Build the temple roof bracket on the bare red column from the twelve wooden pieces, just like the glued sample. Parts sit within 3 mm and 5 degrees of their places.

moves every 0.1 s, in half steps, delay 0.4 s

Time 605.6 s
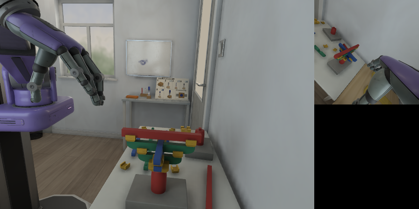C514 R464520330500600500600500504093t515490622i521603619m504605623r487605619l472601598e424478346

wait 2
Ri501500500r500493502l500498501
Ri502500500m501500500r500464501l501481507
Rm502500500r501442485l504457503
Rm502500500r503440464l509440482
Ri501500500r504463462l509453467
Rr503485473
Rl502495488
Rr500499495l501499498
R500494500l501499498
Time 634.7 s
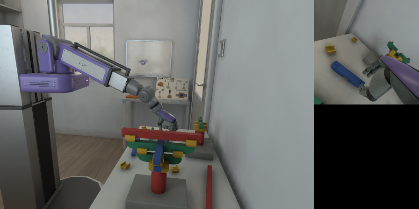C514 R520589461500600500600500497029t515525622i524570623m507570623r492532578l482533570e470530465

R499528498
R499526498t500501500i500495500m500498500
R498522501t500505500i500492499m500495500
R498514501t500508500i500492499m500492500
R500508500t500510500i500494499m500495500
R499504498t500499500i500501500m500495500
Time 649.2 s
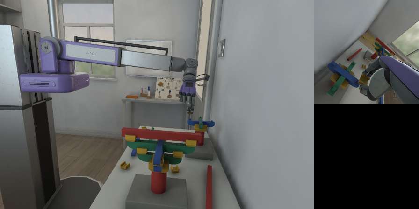C514 R544554446500600498480498402023t515528622i524566623m507566622r492528565l483531556e522502477

hold
hold
hold
hold
R499510498500502500500
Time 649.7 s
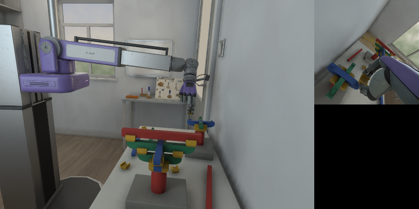C514 R545554446500600498480498402023t515528622i524566623m507566622r492528565l483531556e521502478

R500520500500504500500
R500522500
R499520498
R499516498
R497510499
R498506501
R498504501
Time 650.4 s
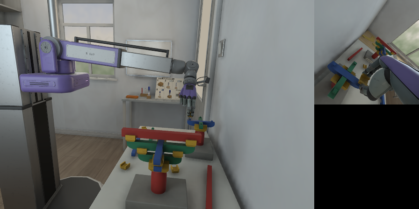C514 R545558446500600498478498402023t515528622i524566623m507566622r492528565l483531556e522506477

hold
R497500499
hold
hold
hold
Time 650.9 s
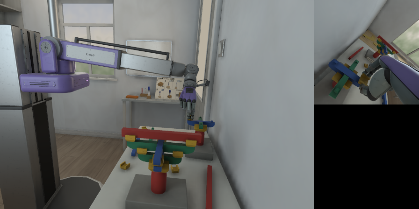C514 R545561446500600498478498402023t515528622i524566623m507566622r492528565l483531556e522508478

Rt502509498i499495499m499496499r500500499
R499500498t501500500i500499500m500499500r500500501l500500501
Rt500499500i500501500m500501500r499500500l499500500
Rr500500499l500500499
R498498501t500500499i500501500m500501500r500500499l501500500
Rt500499500i500501500m500501500l501500500
Rt500495500i500505500m500505500r500500501l500500501
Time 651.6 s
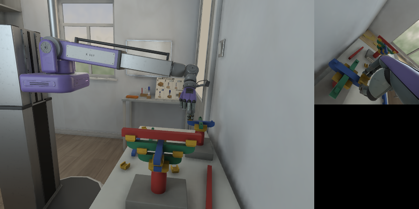C514 R545561446500600498478498402026t515526622i524567623m507567623r492528566l483531556e522509477

Rt500494500i500507500m500506500r500500503l500500506
Rt500496500r499502506l499500510
R497496499t500499500i500502500r500502508l500500506
R497480497r500501506l500501508
R489462493500496500500r500500504l500501506
R465458478500480500500r500501503l500501505
